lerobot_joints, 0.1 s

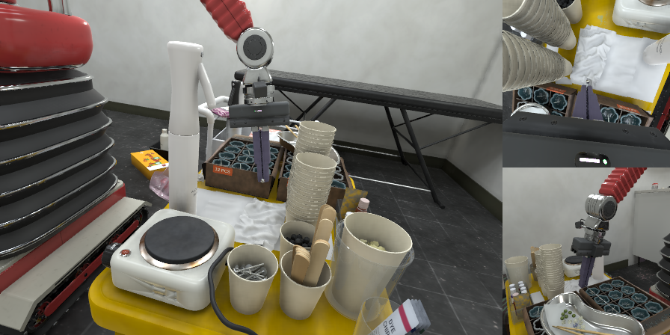R joints -88 78 57 -11 33 94, 74 769 70, 11 21 -97, 7 -98 -21, 2. Camera 641 820 345, -90 -13 -41, -20 97 12
{"j1.pos": -88.2, "j2.pos": 77.6, "j3.pos": 57.2, "j4.pos": -11.4, "j5.pos": 33.1, "j6.pos": 93.8, "grip.pos": 1}

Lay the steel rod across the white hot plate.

{"j1.pos": -88.2, "j2.pos": 76.8, "j3.pos": 58.0, "j4.pos": -11.4, "j5.pos": 33.1, "j6.pos": 93.9, "grip.pos": 0}
